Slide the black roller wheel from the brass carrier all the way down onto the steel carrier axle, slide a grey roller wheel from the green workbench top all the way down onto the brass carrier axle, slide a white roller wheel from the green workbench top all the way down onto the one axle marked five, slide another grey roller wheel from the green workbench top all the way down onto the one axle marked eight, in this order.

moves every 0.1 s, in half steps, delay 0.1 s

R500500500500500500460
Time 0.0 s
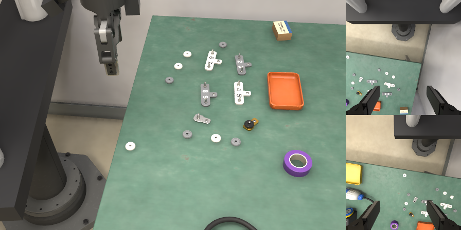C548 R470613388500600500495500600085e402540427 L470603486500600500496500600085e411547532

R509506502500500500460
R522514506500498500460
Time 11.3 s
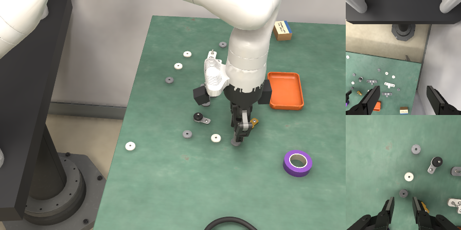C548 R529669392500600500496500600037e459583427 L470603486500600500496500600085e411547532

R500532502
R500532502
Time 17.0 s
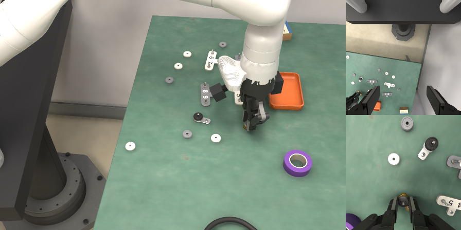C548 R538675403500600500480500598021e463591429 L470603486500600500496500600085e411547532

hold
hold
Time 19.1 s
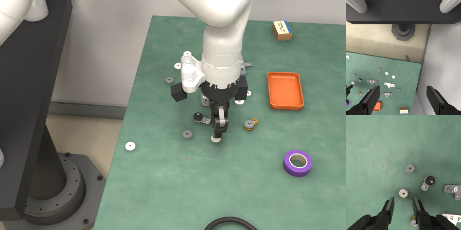C548 R518669395501600500495500600037e451575434 L470603486500600500496500600085e411547532

R500522502500502500500
R498530502
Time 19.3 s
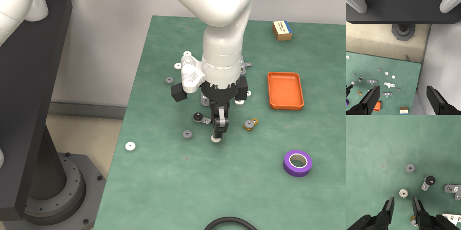C548 R518670395500600500495500600037e452577435 L470603486500600500496500600085e411547532

R500528500
R500526500
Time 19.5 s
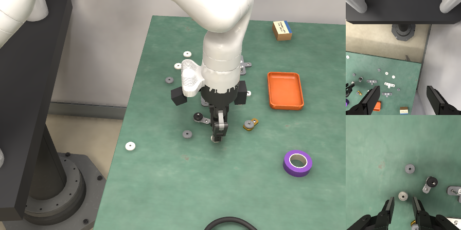C548 R518673395500600500496500600037e452578436 L470603486500600500496500600085e411547532

R500520500
R502508500
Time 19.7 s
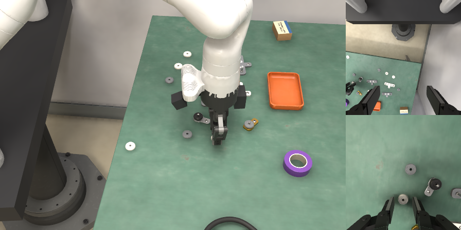C548 R518676395500600500496500600037e453579436 L470603486500600500496500600085e411547532

R500504500
R500502500500500500478
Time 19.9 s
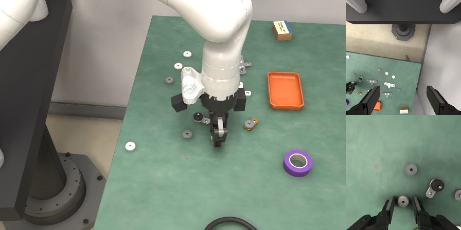C548 R518677395500600500496500600037e453579436 L470603486500600500496500600085e411547532

hold
hold
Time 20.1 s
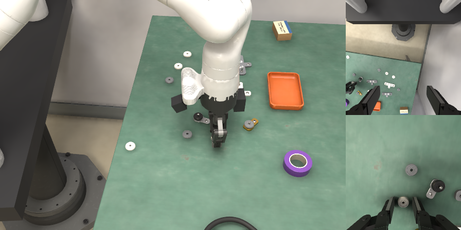C548 R518677395500600500496500600037e453579436 L470603486500600500496500600085e411547532

hold
hold
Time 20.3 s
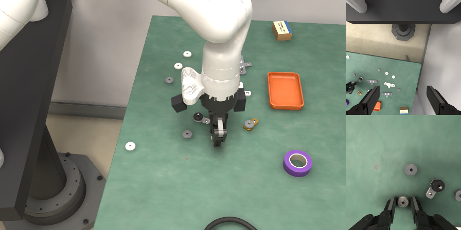C548 R518677395500600500496500600022e453579436 L470603486500600500496500600085e411547532

hold
hold
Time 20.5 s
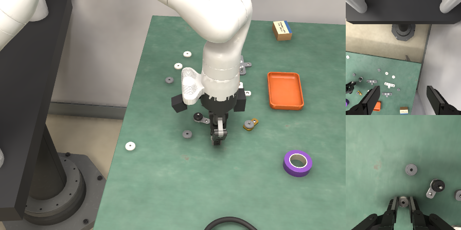C548 R518677395500600500496500600022e453579436 L470603486500600500496500600085e411547532

hold
R500484500500500500490
R503464505
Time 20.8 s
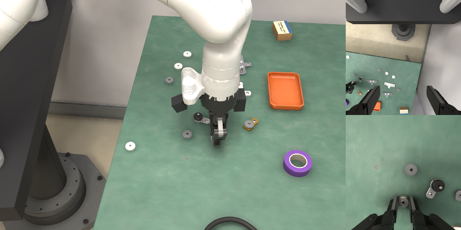C548 R518677395500600500496500600022e453579436 L470603486500600500496500600085e411547532

R515444524
R524440546
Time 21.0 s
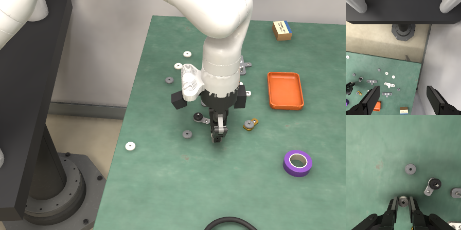C548 R519672396501600500496500600022e452577435 L469603486500600500496500600085e411547532

R537452570
R546472587
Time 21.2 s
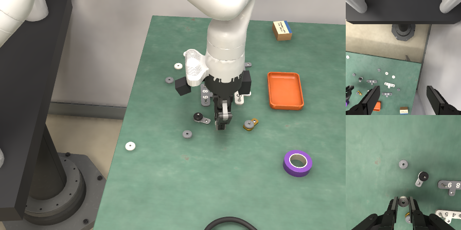C548 R522665402501600500496500600021e451577436 L470603486500600500496500600085e411547532

R547496592
R543508583
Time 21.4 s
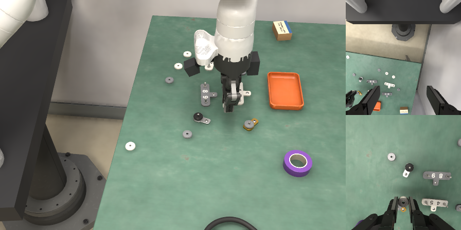C548 R527663412500600499496501600021e453581438 L470603486500600500496500600085e411547532

R532514559
R520516537
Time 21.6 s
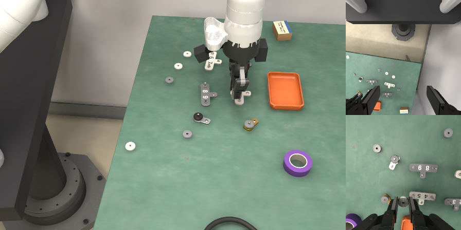C548 R532664420500600499496501600021e455585439 L470603486500600500496500600085e411547532

R509510516
R504506507
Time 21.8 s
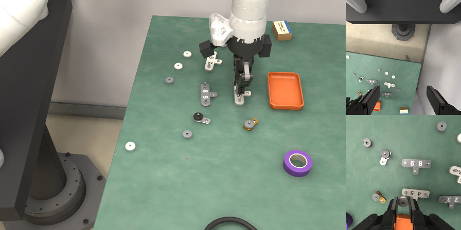C548 R533665423500600500496500600021e456586439 L470603486500600500496500600085e411547532

hold
hold
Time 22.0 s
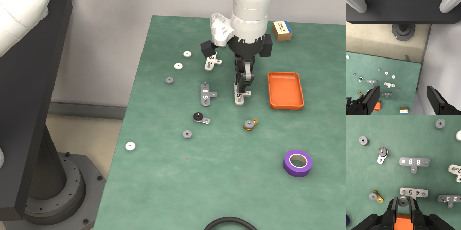C548 R534665424500600500496500600021e456586439 L470603486500600500496500600085e411547532

hold
R502510500
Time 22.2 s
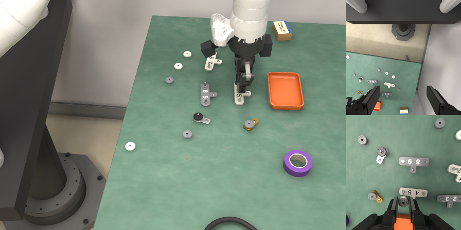C548 R534666424500600500496500600021e456586439 L470603486500600500496500600085e411547532

R502520500
R500526500
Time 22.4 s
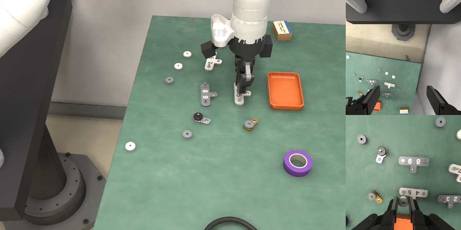C548 R534668424500600500496500600021e457587439 L470603486500600500496500600085e411547532

R500522500e502512512
R500516502
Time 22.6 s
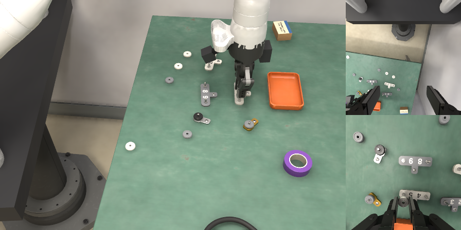C548 R534670424500600500496500600021e457588440 L470603486500600500496500600085e411547532

R500514500
R500510498
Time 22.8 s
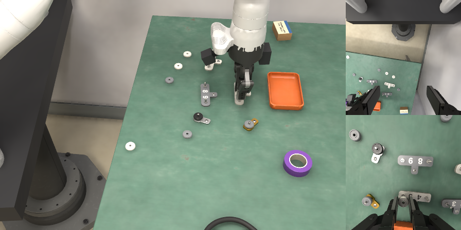C548 R534672424500600500496500600021e457589441 L470603486500600500496500600085e411547532

R500510500
R500508500
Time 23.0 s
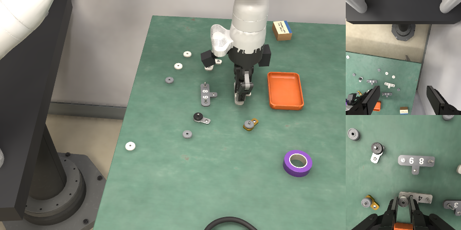C548 R534673424500600500496500600021e457589441 L470603486500600500496500600085e411547532

R500506500
R500504500
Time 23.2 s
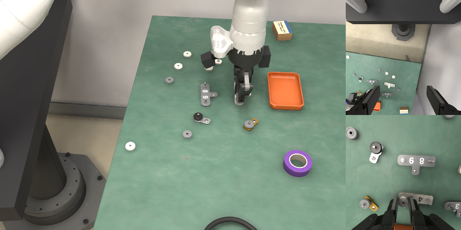C548 R534673424500600500496500600021e457589441 L470603486500600500496500600085e411547532

R500502500
hold
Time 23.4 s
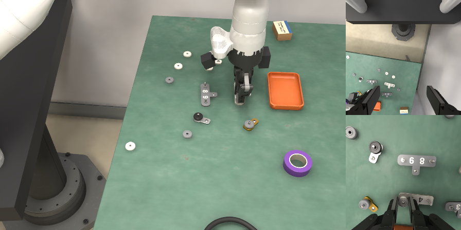C548 R534674424500600500496500600021e457590441 L470603486500600500496500600085e411547532

hold
R500504500
R500508500
R500508500
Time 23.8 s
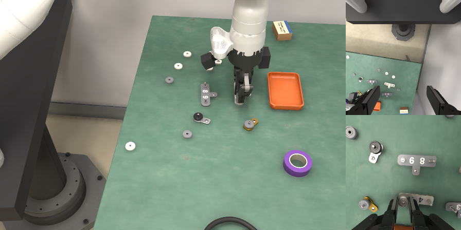C548 R534674424500600500496500600021e457590442 L470603486500600500496500600085e411547532

R500506500500500500515
hold
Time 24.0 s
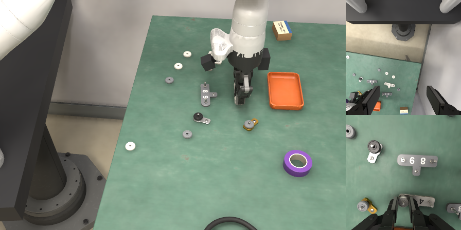C548 R534675424500600500496500600021e457590442 L470603486500600500496500600085e411547532

R500502500
hold
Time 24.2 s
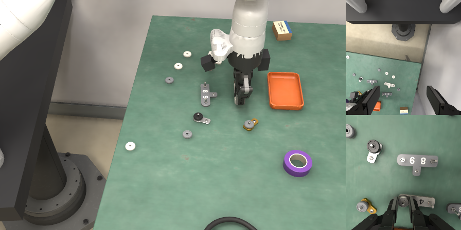C548 R534675424500600500496500600027e457590442 L470603486500600500496500600085e411547532

hold
hold
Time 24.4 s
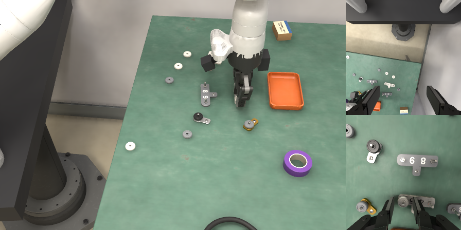C548 R534676424500600500496500600037e457590442 L470603486500600500496500600085e411547532

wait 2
R500488500
R498474500
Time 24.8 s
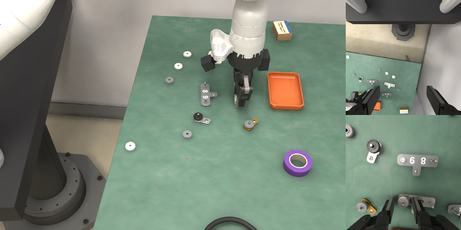C548 R534675424500600500496500600037e457590442 L470603486500600500496500600085e411547532

R489462504
R474464511
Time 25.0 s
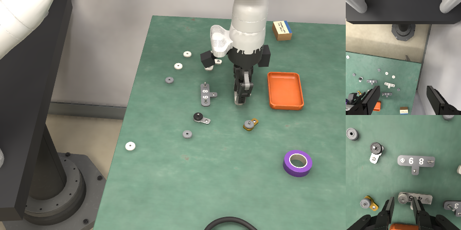C548 R533671424500600500496500600037e456587441 L470603486500600500496500600085e411547532

R448468527
R427472535
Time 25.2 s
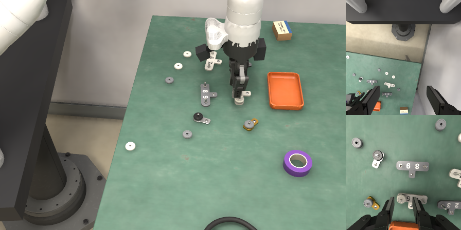C548 R528667427500600500496500600037e451583445 L470603486500600500496500600085e411547532

R414482538
R410492539e419456555
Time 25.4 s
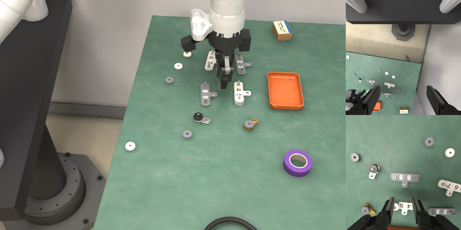C548 R518665431501600500496500600037e442576451 L470603486500600500496500600085e411547532

R406500541
R411504543
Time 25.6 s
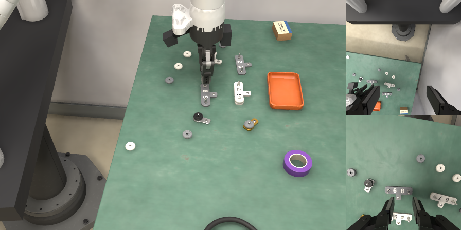C548 R508665436501600501496499600037e433572456 L470603486500600500496500600085e411547532

R417510535
R427514531
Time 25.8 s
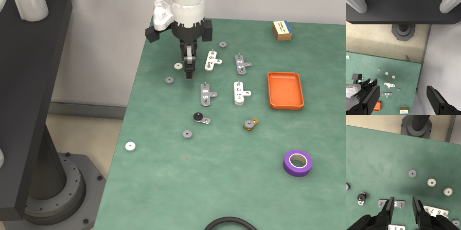C548 R499666440501600500496500600037e424568460 L470603486500600500496500600085e411547532

R447514523
R470512514
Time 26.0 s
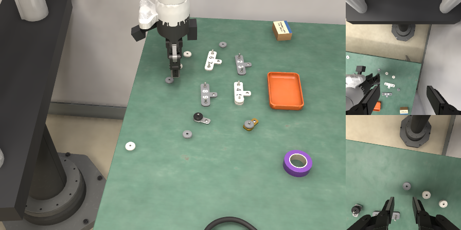C548 R492668443501600500496500600037e419566462 L469603486500600500496500600085e411547532

R487508505
R495504503
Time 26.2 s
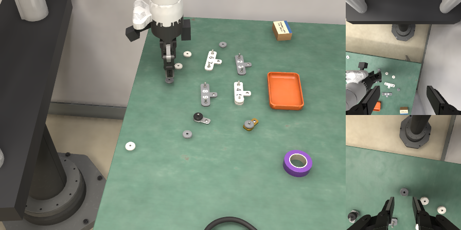C548 R491669443501600500496500600037e417566463 L470603486500600500496500600085e411547532

R498502502
hold
